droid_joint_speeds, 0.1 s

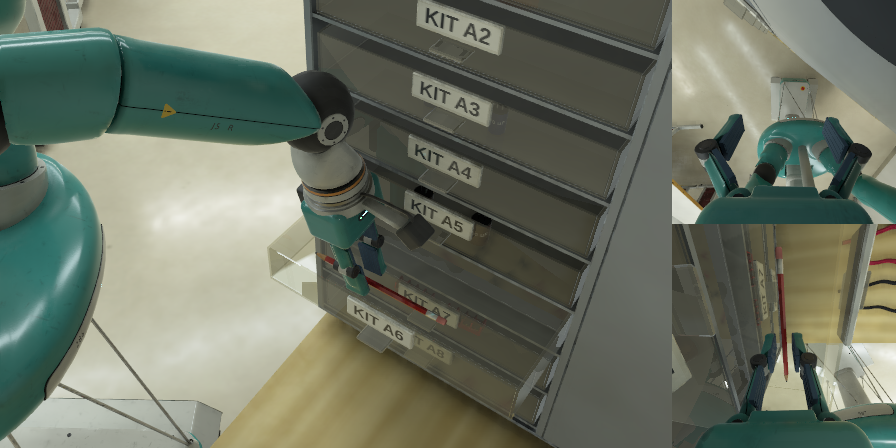R joints -19 41 86 -26 50 69, 577 -62 214, 21 5 -98, -57 -80 -16, 20. L joints -26 32 46 -19 110 21, 491 124 478, 0 0 -100, 0 -100 0, 96. Torso joints 503. Camera 572 -626 857, -3 70 -71, 100 3 -1

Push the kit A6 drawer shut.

[-0.08, -0.22, -0.07, 0.09, 0.29, -0.07, 0.79, 0.00, 0.01, -0.01, 0.00, 0.01, 0.00, 0.00, -0.001]
